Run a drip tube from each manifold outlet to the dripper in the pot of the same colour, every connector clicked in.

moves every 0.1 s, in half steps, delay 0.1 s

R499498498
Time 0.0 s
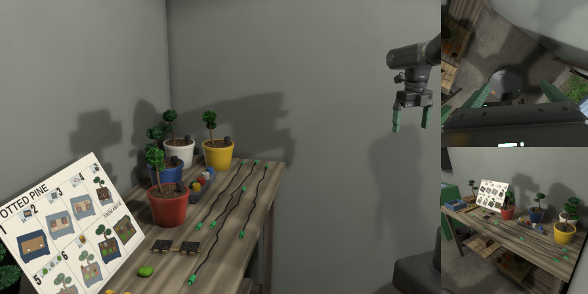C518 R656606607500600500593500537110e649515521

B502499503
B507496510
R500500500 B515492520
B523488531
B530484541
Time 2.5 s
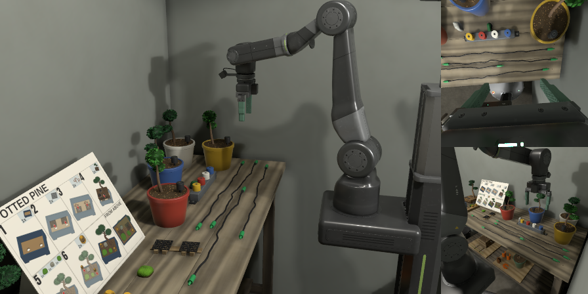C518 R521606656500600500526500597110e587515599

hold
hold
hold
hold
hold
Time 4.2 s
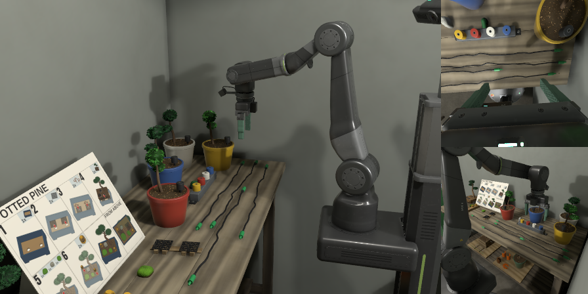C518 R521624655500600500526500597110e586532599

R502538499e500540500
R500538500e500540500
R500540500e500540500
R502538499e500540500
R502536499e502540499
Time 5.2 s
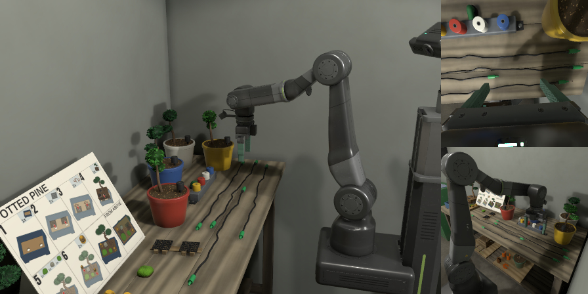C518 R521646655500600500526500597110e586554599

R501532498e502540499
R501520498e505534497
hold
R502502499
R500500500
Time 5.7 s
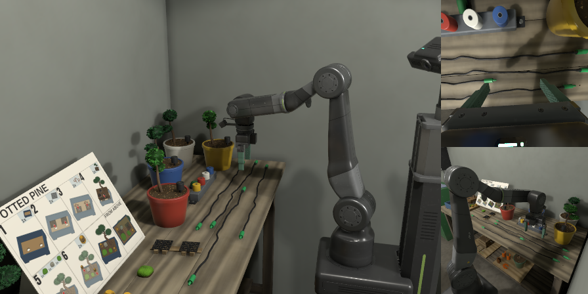C518 R521653655500600500526500597110e587563599

R500502500
hold
hold
R502498501501496498500
R505496503503492495482
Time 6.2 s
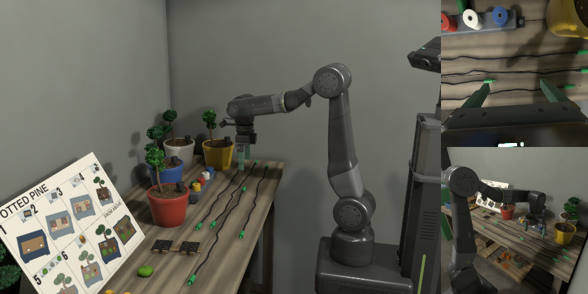C518 R521653655500600500525500597110e587563599

R510494511506482491500
R513494520508472486460
R520494532509464480463
R526494542512458478460
R531496554514454477500
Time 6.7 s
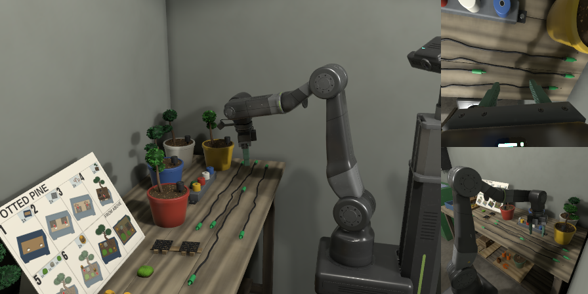C518 R524652661512599508501492600053e584563600

R536500561515450475500
R534502567515448473500
R534502569517448475500
R531502570518448478500
R531504570518448478500
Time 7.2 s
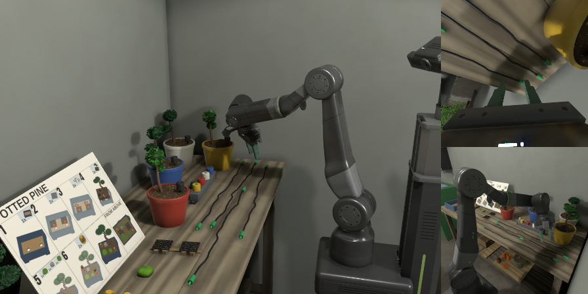C518 R533652679525592531453484587040e581564603

R525508569518448478500
R518510567518448478500
R508512564516450477500
R499516560517454475500
R493518552515462475500
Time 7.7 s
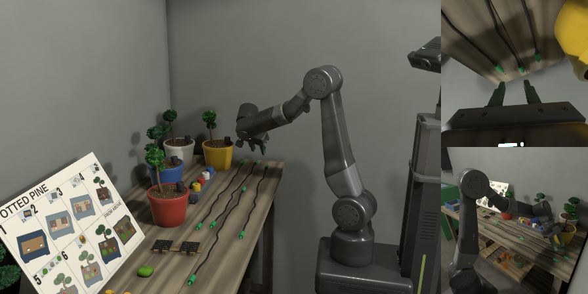C518 R538655697523580555415488552040e581565607

R489518541512468476500
R491514527508478484500
R495510513507486489500
R497504505
R500502500
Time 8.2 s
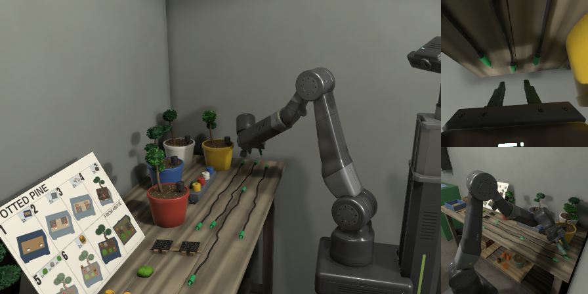C518 R536659706522571567405500531040e576568612

hold
hold
R501498498
hold
hold
R503496497
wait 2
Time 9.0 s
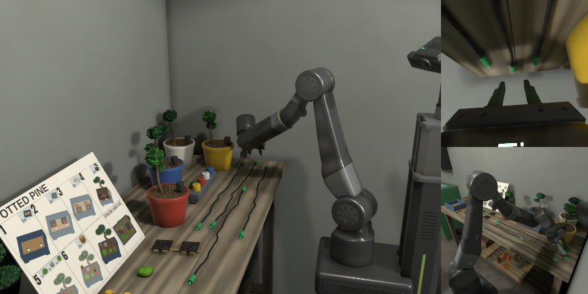C518 R536659705522571567405500531040e576568612

hold
R500512500500500500492
R501526502500500500484
R501538502
R502542501
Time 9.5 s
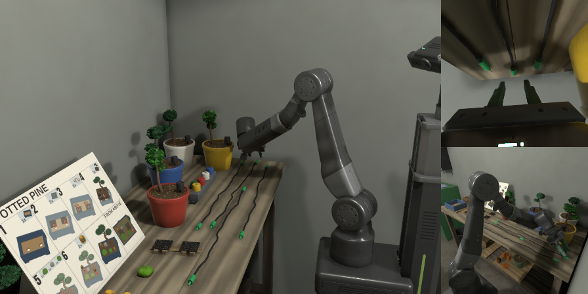C518 R536663706522571567405500531031e575569613

R502532499
R501518498
R501506498
hold
hold
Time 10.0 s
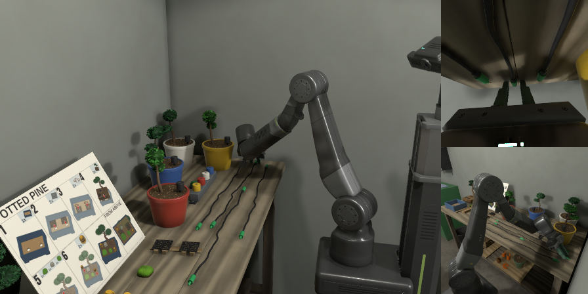C518 R536669706522571567405500531024e572571616

hold
R502502499
R502506499
R501508498
R501508498
R501508498
R501498498
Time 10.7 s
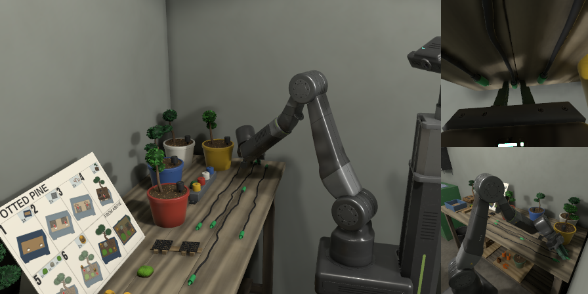C518 R536670706522570567405500531024e571571617

hold
hold
hold
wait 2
R502498499500500500476
hold
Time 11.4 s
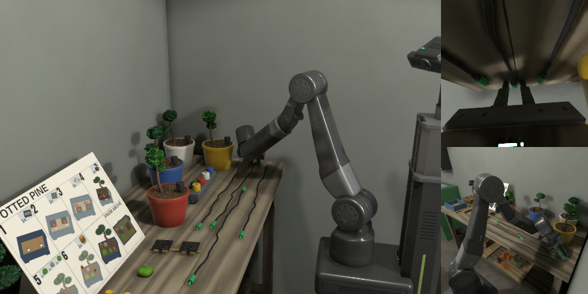C518 R536670706522571567405500531024e572571617

hold
hold
hold
hold
R499496496498502501500
R498492491497504505500
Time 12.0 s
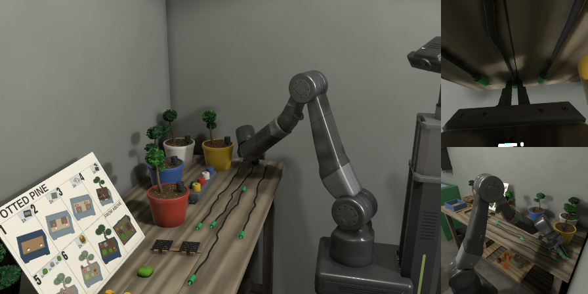C518 R536670706522571567405500531011e572571617

R496486484493506511500
R494480476489508518500
R491472464485510525500
R485468455480514528500
R479468447475518531500
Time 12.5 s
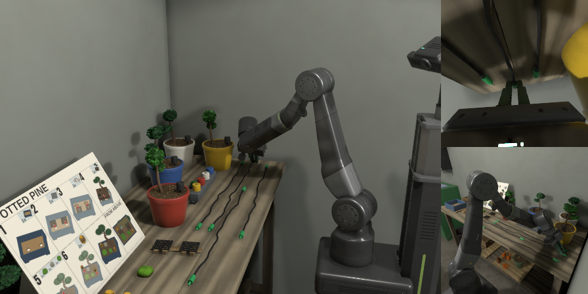C518 R534665700515580558409489539011e576568612

R473470443475520533500
R467470438473522532500
R461470436471524532500
R457472435469524531500
R453474436469526531500
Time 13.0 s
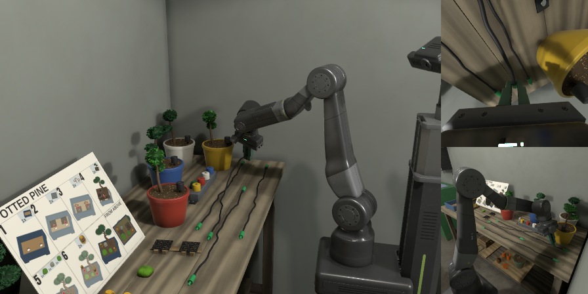C518 R525658684498594535424475561011e584564604

R450474437472526530500
R450476439472524530500
R450476439471524532500
R448476439472524534500
R445478440472524534500
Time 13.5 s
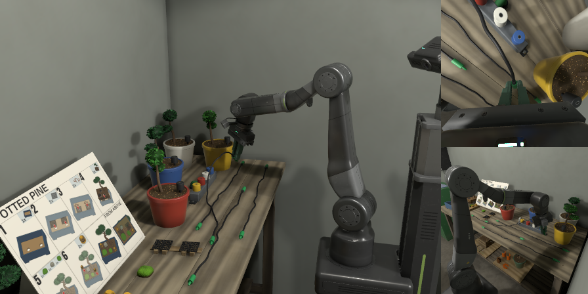C518 R511651667476596513449476583011e587563600

R445478442472524534500
R445480448472524534500
R449484451473522532500
R447486457475522533500
R448488462475522533500
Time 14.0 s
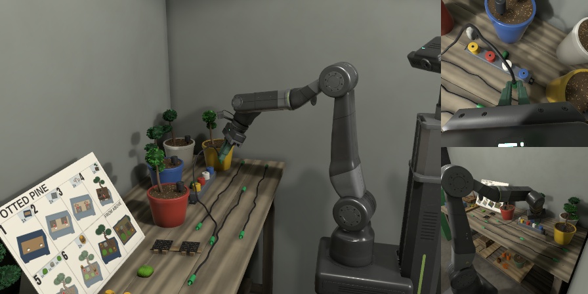C518 R496646653448585498475487596011e591562597

R456492470478520529500
R466496481482516522500
R478498488488510515500
R487500495493506511500
R495500497
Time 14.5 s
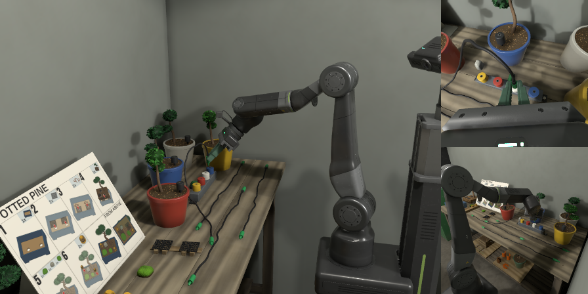C518 R486645647431572494491499600011e591561597

hold
hold
hold
hold
R498506499
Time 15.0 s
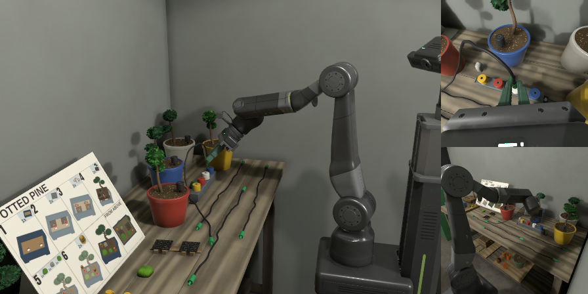C518 R485645647430571494492500600011e591561597

R496514499
R492524498
R492530498
R496532501500502500500
R498528499
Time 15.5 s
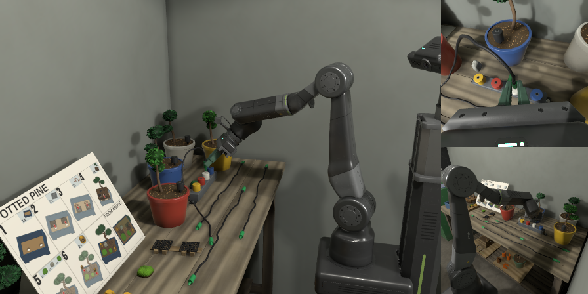C518 R483651647430571494492500600011e588562598

R501526498501500498500
R498530499501500496500
R498534499500500492500
R498542499499500489500
R498540499501500490500
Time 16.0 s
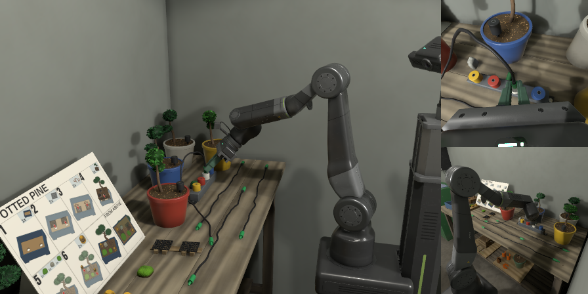C518 R483655647430571495492500600011e585563600

R498544499501500488500
hold
R498542499
R499526498498498493500
R499508498497498497500
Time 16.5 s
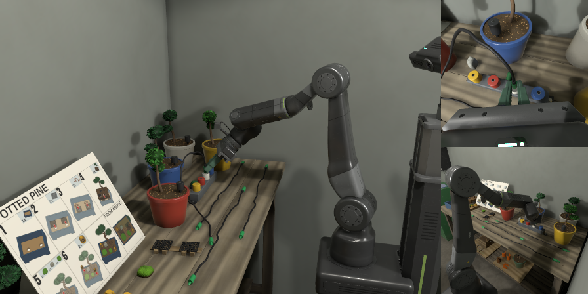C518 R483655647430571496493499600011e585563600

R501500498498500499500
R501496498
R501494498
hold
hold
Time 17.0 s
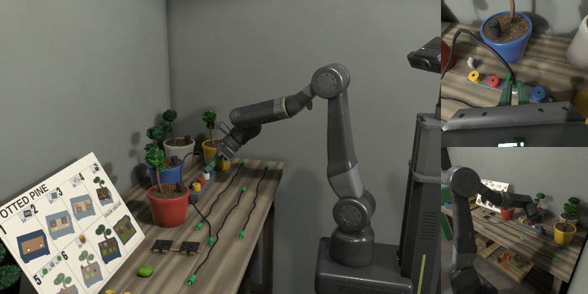C518 R483655647430572495493500600011e586563600

R502498499
hold
R502498499500500500500
hold
hold
hold
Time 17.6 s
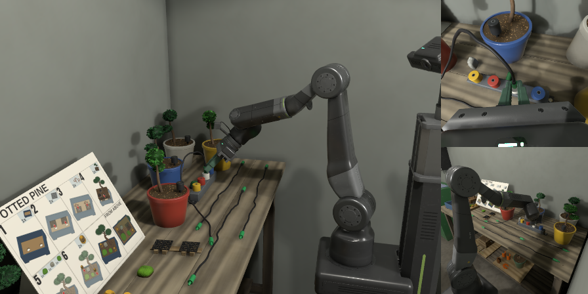C518 R483655647430572495493500600011e586563600

hold
hold
R502498499499500502511
hold
R502498499500500500500
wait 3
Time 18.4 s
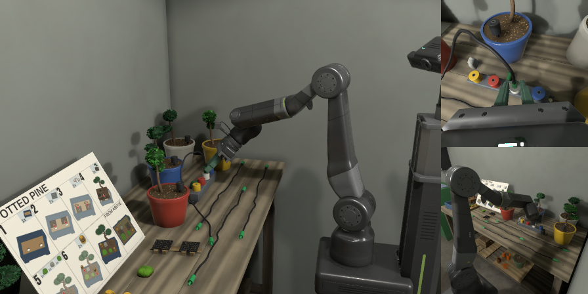C518 R484655647430571495493500600022e586563600

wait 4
R500500500
R500500500499500502500
hold
hold
hold
R506498500
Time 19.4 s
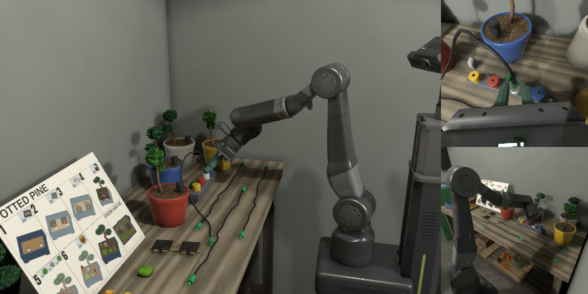C518 R483655647429571495493500600022e586563600

R513496499499500498500
R524496494496504493500
R532496488491510487506
R540496473487518478500
R542496457483524471513
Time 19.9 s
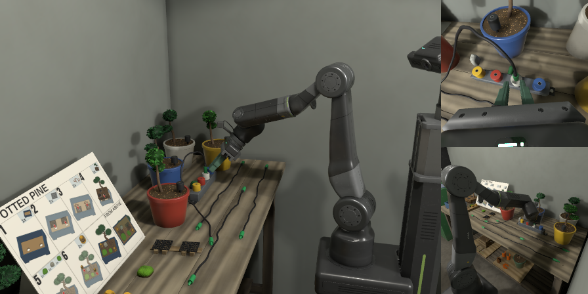C518 R489655645434575494498506600022e589562598

R538494435478528465500
R531494419473530460505
R524492409472530457500
R516494401471530459500
R510494391471530459500
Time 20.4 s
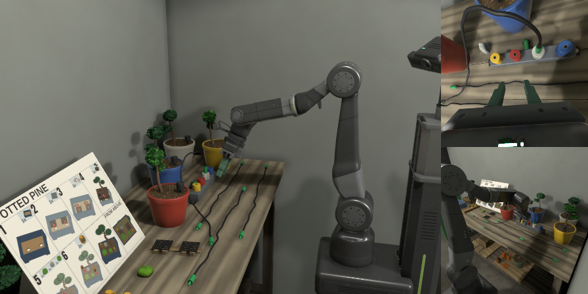C518 R497653625462592489529523593040e594561591

R508494384471530459500
R507494380470530457500
R505492379470530457500
R500492380471530459500
R499494384471530461500
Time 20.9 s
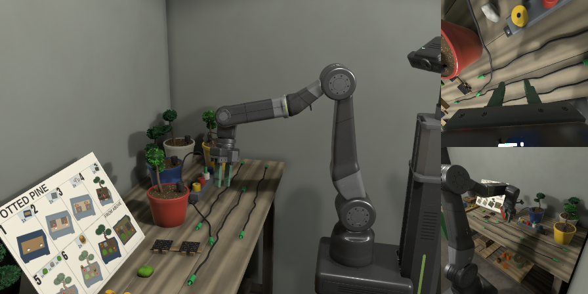C518 R499651594493596472563526573040e588562588

R501496386469530459500
R500498390469532459500
R499502401469532459500
R498504415471530461500
R498506435474526466500
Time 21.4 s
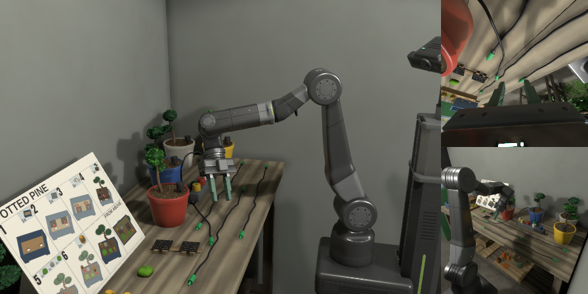C518 R499651566516583447588512545040e576565586

R498506454478520474500
R499504473484514481500
R500504485490510489500
R502502494495506495500
hold
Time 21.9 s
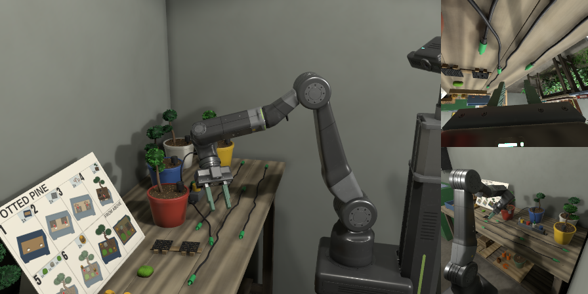C518 R498653557522571433595500531040e568567586

hold
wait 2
R498502491
R493506480
R486512465
R482516452
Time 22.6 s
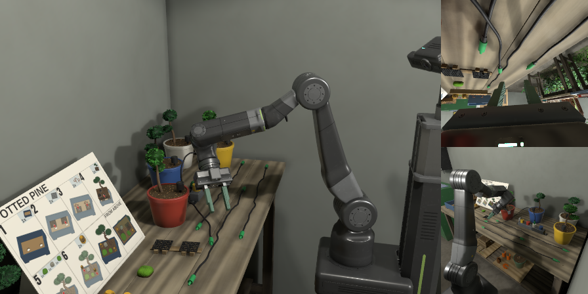C518 R497654555522571433595500531040e567568585

R476520442499500502500
R476520442
R483516456
R492508475
R496502491
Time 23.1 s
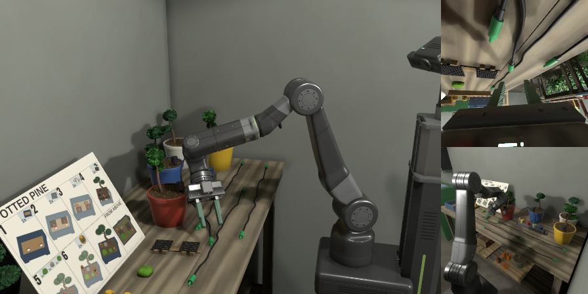C518 R491659541522571433595500531040e561571580

R501498498
hold
hold
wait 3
R503498503
hold
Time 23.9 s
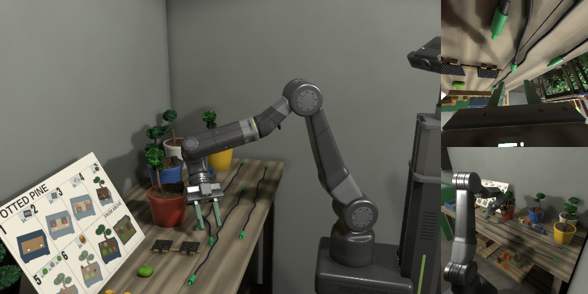C518 R491659540521571433595500531040e560571579

hold
R502498501500498500500
hold
R502500501500502500496
R502502499500508500500
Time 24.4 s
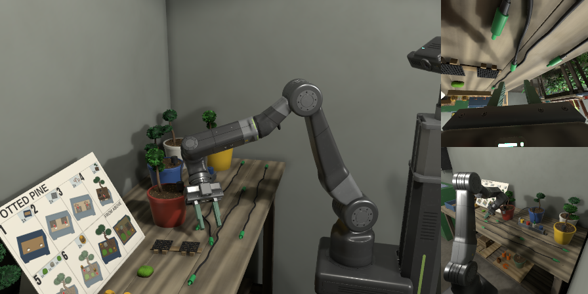C518 R491659540522571433595500531040e560571579

R502508499500518500485
R501512496500526500500
R501516496500528500481
R502520499500522500500
R502524501500512500500
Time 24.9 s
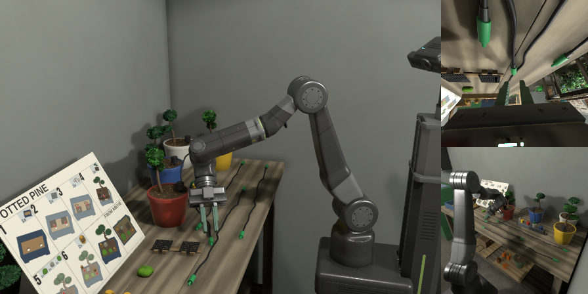C518 R491662539509571430599500513021e564569580

R502526501500506500500
R502524501
R502516501
R502508501
R502502501
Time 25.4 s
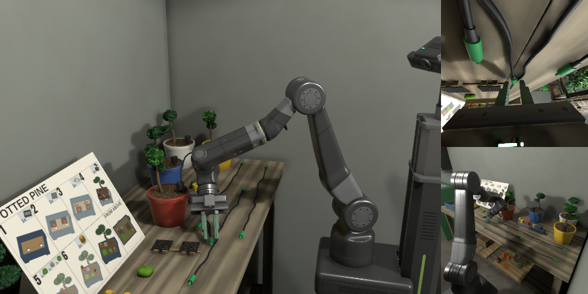C518 R491668539506571430600499508021e562570580

hold
R502498501499500502479
hold
hold
hold
hold
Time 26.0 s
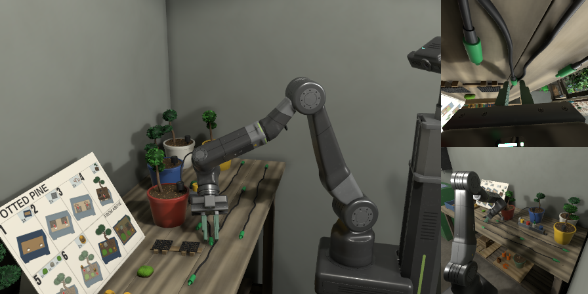C518 R491669539506571429600500508021e562570580

hold
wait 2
R502492501
R507486498500498500500
R520482489500494500500
R534484480500490500500
